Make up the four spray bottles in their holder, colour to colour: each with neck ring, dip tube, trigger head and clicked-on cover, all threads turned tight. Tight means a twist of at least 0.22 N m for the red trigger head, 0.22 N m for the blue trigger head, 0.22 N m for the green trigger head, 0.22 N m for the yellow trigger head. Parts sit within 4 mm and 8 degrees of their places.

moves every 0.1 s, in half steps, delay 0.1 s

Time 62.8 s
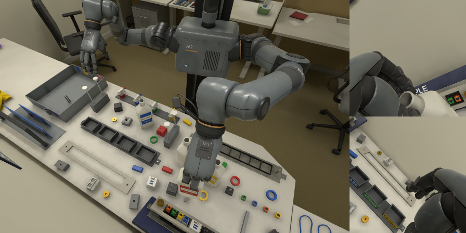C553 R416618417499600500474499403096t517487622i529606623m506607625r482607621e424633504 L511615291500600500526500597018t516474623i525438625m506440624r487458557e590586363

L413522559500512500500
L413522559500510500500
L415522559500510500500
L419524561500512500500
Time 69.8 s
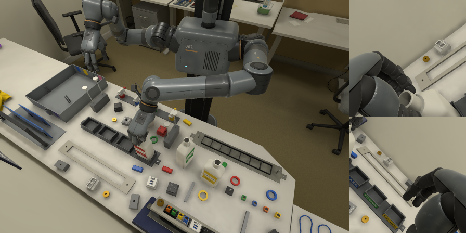C553 R416618417499600500474499403064t517506624i527585625m506586625r487540567e424633504 L466651339498600501546500589024t516476624i525434625m506437624r486457556e568595364

Rt500509500i500495500m500493500 Lt501505500r500501505
Rt500509500i500495500m500495500 Lt500501500r500501505
Rt500502499m500497499r500500499 Lt500499500r500501505
Rt501519496i499487498m500488497r500500498 Lr500501504
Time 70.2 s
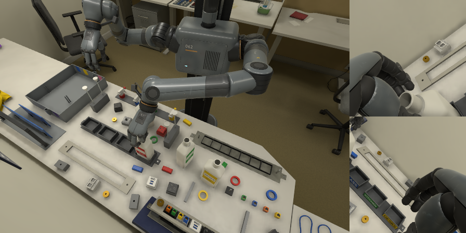C553 R416618417499600499474499403043t517517624i526576625m506576625r487540567e424633504 L466651339498600501546500589039t517481624i526426625m506426624r487459563e568595364

Rt500502500i500498500m500498500r500501500 Lr500501503
Rt501513498i500494499m500494499r500500499
Rt499493502i500505501m500505502r500500501
Rt499495501
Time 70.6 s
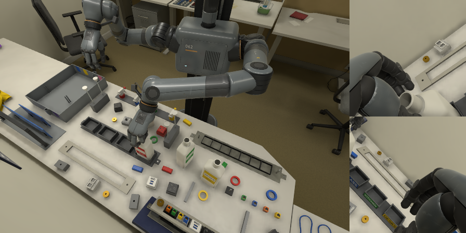C553 R416618417499600499474499403026t518527623i526569624m506570623r487540566e424633504 L466651339498600501546500589038t517481624i526426625m506426624r487460566e568595364

R502500500 L500496500
R508502496500492500500t500497500 L502478500
R517506489500484500500 L508460500500498500500
R527510482500474500500 L538452494500494500500
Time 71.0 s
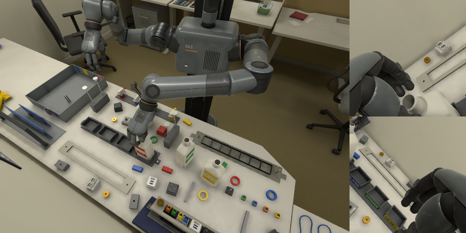C553 R417618416499600500478499402037t517520624i526574625m506574625r487540567e424633504 L466648339498600501546500589038t517481624i526426625m506426624r487460566e568594364

R535514478500466500500 L571452486500492500500
R539516476500464500500 L593462479500490500500
R543516474500462500500 L601474478500490498500
R541516474500462500500 L605482478500490498500
